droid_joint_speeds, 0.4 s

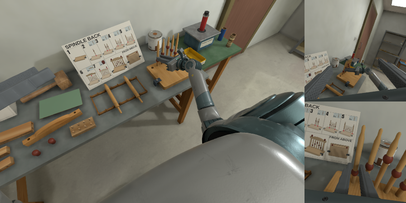R joints 10 21 21 92 -125 48 140, 721 -478 110, 93 17 -34, 18 -98 1, 21. L joints 27 17 3 144 -101 79 21, 478 64 457, 38 -92 -7, -82 -37 44, 128. Torso joints 773. Base. Camera 116 -39 706, 48 -30 -83, -53 -85 0

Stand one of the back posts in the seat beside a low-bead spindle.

[-0.10, 0.36, -0.26, 0.13, 0.41, 0.13, -0.72, 0.84, 0.00, 0.00, 0.00, -0.01, 0.00, 0.00, -0.01, 0.00, 0.000, 0.000, 0.000, 0.000]
